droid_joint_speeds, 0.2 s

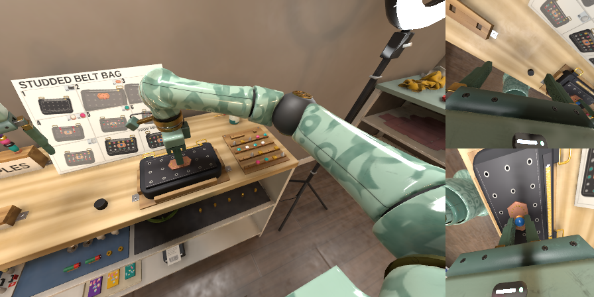R joints 96 13 -79 83 125 -122 21, 535 -27 927, 0 1 -100, 100 0 0, 20. L joints 104 47 -73 84 143 -139 111, 563 309 1020, 0 0 -100, 35 -94 0, 110. Torso joints 244. Base. Camera 183 -30 1282, 67 -27 -70, -37 -93 0

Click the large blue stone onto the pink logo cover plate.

[-0.06, -0.01, 0.00, -0.03, -0.08, 0.03, -0.04, 0.91, 0.00, -0.01, 0.00, -0.01, 0.00, 0.00, -0.01, 0.00, 0.000, 0.000, 0.000, 0.00]
